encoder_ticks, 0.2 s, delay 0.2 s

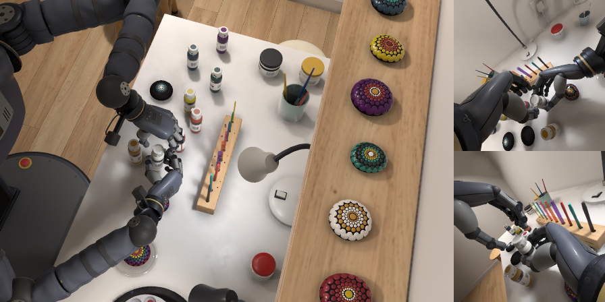R joints 48 24 -52 89 109 -49 21, 492 85 116, -58 76 -29, 79 61 0, 26, tips 16 26 124, 21 67 125, 4 66 126, -12 64 122, -28 63 109. L joints 100 33 -85 118 68 -97 89, 493 87 176, -5 1 -100, -99 -14 5, 45, tips 15 -18 124, 21 -78 125, 4 -79 125, -12 -78 122, -28 -80 110. Torso joints 542. Camera 730 -508 1375, -5 47 -88, 96 26 9
2599,2319,1454,3062,3294,1485,2287,26,16,26,124,21,67,125,4,66,126,-12,64,122,-28,63,109,3186,2427,1079,3386,2820,942,3063,45,15,-18,124,21,-78,125,4,-79,125,-12,-78,122,-28,-80,110,542

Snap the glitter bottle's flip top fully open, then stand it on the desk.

2599,2319,1454,3062,3294,1485,2287,11,15,60,110,20,47,118,4,52,120,-13,60,120,-28,64,109,3159,2436,1067,3397,2795,960,3075,44,15,-16,124,21,-77,125,4,-77,125,-12,-78,122,-28,-79,110,543
